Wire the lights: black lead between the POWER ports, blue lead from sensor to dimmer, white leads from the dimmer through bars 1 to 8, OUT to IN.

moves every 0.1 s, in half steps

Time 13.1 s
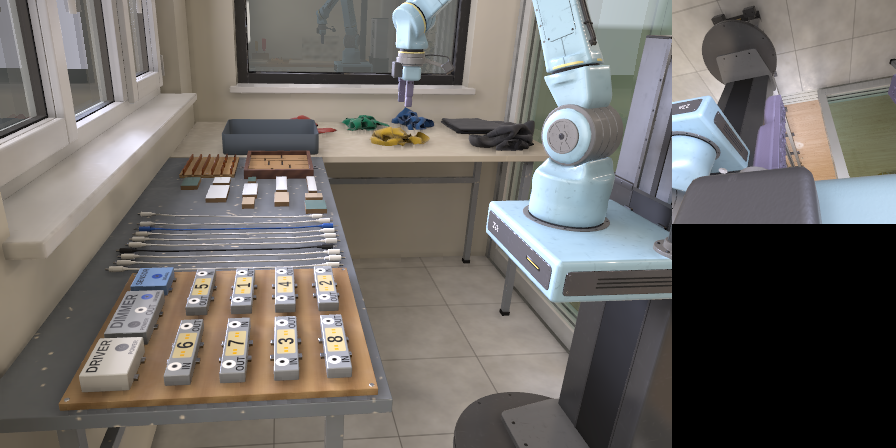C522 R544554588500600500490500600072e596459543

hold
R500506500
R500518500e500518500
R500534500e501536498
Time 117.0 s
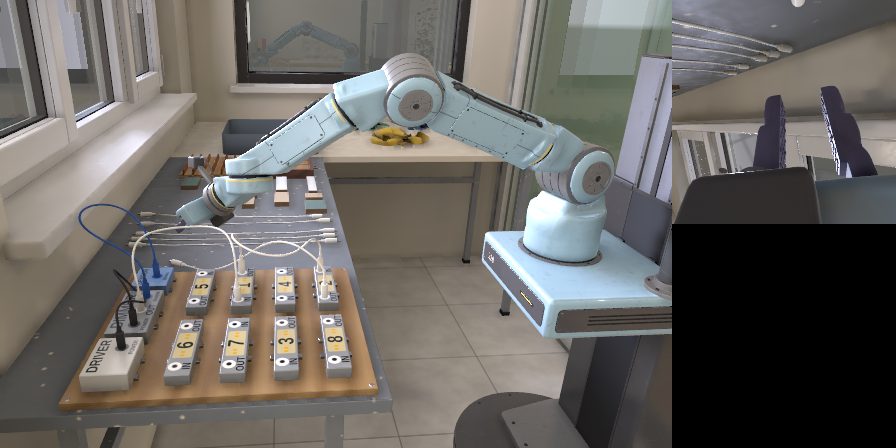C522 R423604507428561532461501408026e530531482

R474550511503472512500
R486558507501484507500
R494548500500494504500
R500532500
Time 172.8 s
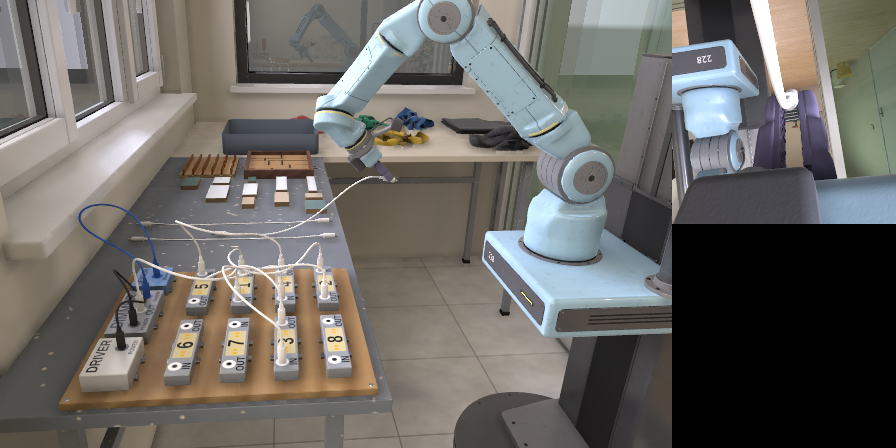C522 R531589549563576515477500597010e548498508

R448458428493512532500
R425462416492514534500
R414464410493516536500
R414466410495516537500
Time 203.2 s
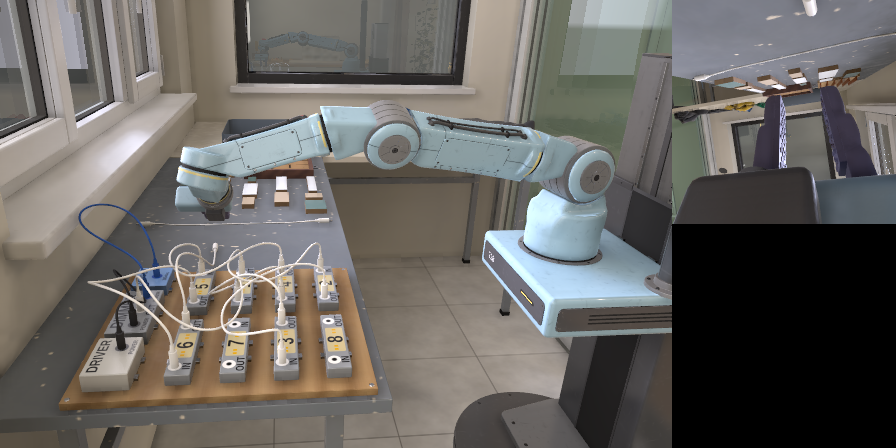C522 R441601514496568573400501493026e522550486

R482520549526462505500
R487528551527460507500
R492546540521468507500
R497556523511480505500
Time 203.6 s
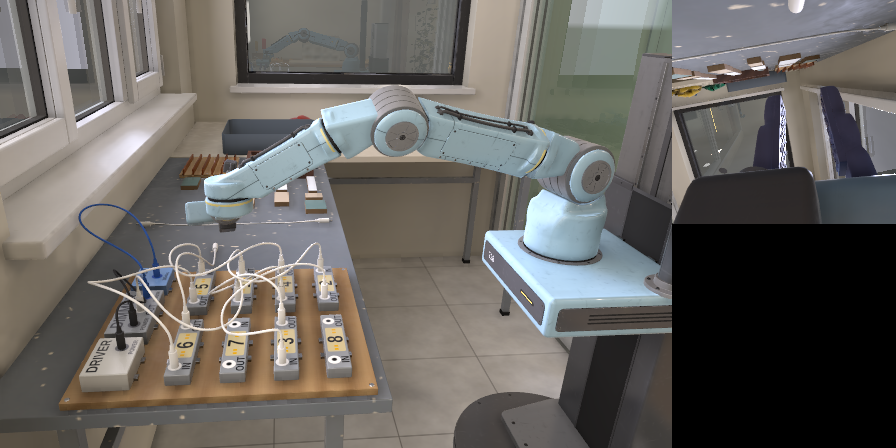C522 R439608523474554580405501469026e525544483

R497556507506490502500
R498540504
R500524500
hold
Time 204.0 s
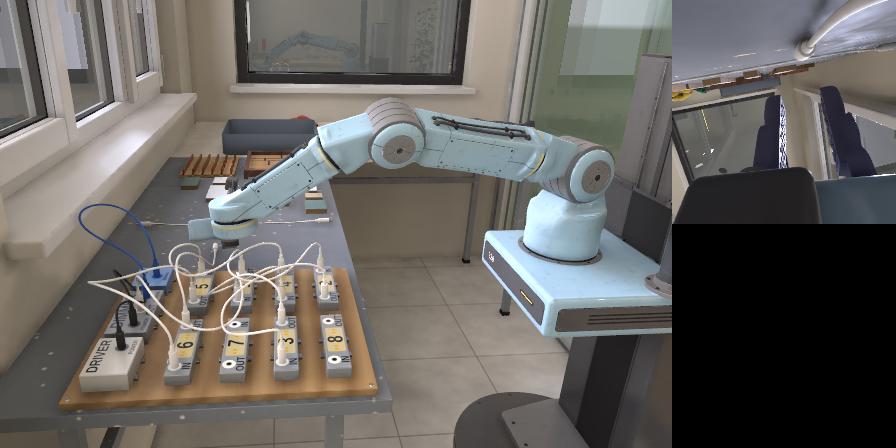C522 R438616524471552580406500466026e524549482

hold
hold
R497512503496498498500
R493522506494496500500
R491530507494496500500
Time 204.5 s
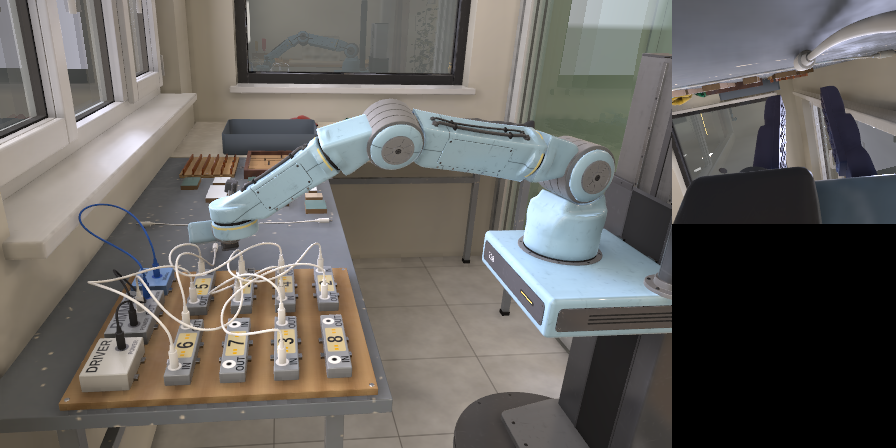C522 R438618524471554579406500465026e523550483

R492530503494498498500
R492526503
R495516502500498500474
R494508500
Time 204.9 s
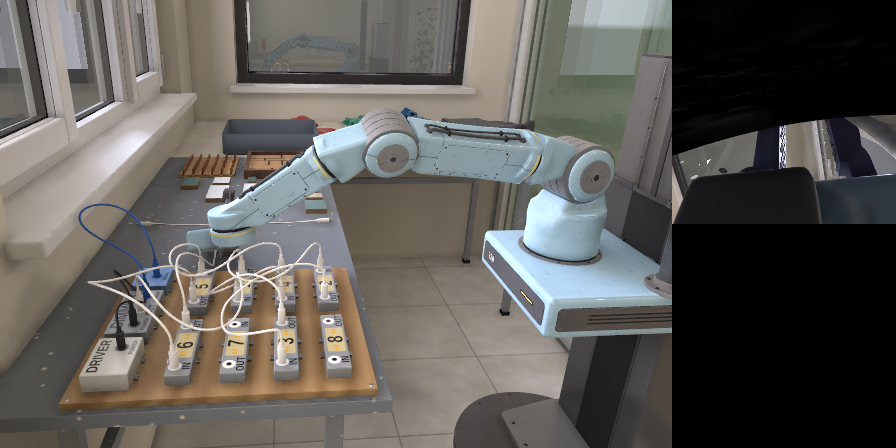C522 R436624525470556577407500463026e522554485

R491502496500500500500
R491500496
R494500498
hold
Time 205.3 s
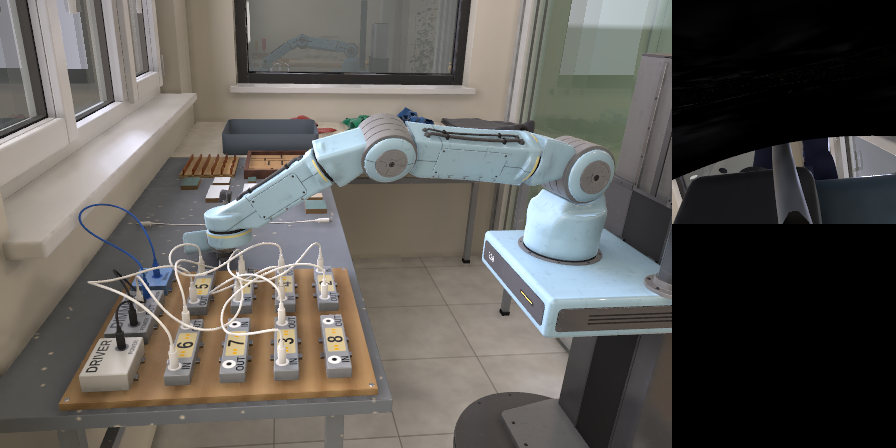C522 R434624525470556577407500463010e521556486

R498500499
hold
hold
R500488500
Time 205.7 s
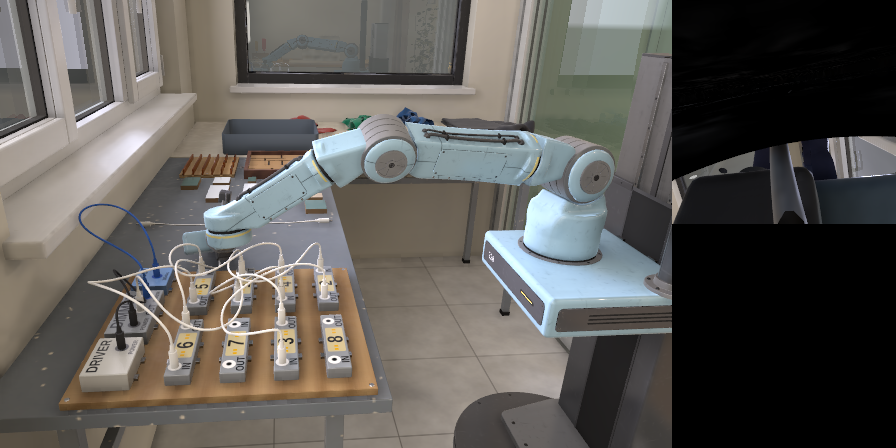C522 R434624525470556577407500463010e521557486

R500472500
R502448494496504500500
R506432485492510499500
R515426469483522495500
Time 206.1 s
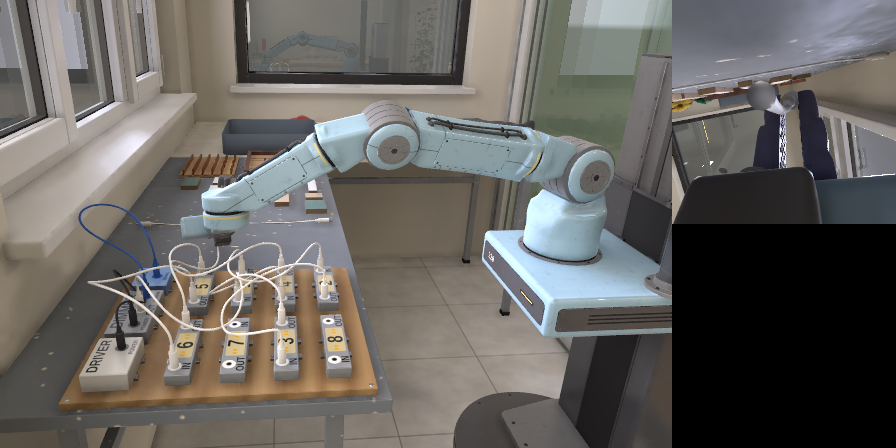C522 R435614523472559576406499466010e522549486

R520430452475534492500
R523436445470540494500
R524448443467540495500
R531448442467540497500
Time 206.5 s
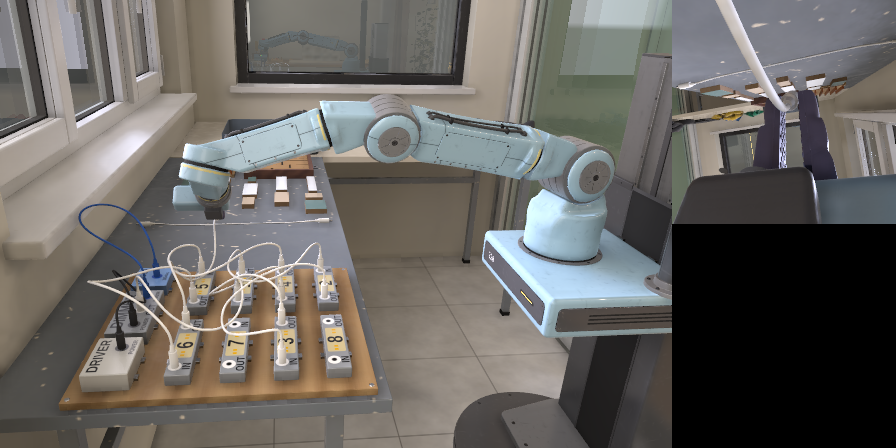C522 R440600512495575566400499493010e522549488

R545444434463546500500
R550440428459550504500
R542450426458550508500
R527462425460552512500
